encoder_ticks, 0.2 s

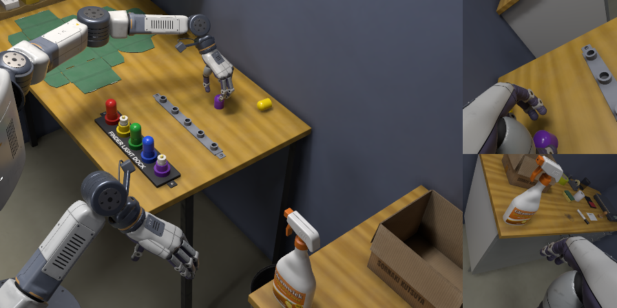R joints 81 52 -49 107 -115 99 -137, 565 -268 306, 0 0 -100, 100 0 0, 96, tips 15 -12 123, 21 106 124, 4 106 125, -13 107 122, -28 104 102. L joints 71 71 -77 51 122 -65 -60, 557 595 70, -4 -5 -100, -86 51 1, 44, tips 15 -17 124, 24 -76 126, 6 -77 125, -10 -40 66, -21 -39 59. Torso joints 643. Base. Camera 747 -1085 1393, -5 73 -69, 99 12 5
2968,2645,1490,3266,743,3171,487,96,15,-12,123,21,106,124,4,106,125,-13,107,122,-28,104,102,2859,2855,1173,2624,3435,1312,1364,44,15,-17,124,24,-76,126,6,-77,125,-10,-40,66,-21,-39,59,643,0,0,2048

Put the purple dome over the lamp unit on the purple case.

2968,2645,1491,3266,743,3171,487,96,15,-12,123,21,106,124,4,106,125,-13,107,122,-28,104,102,2843,2834,1183,2575,3432,1345,1319,44,15,-17,124,24,-76,126,6,-76,125,-10,-40,65,-21,-39,59,643,0,0,2048
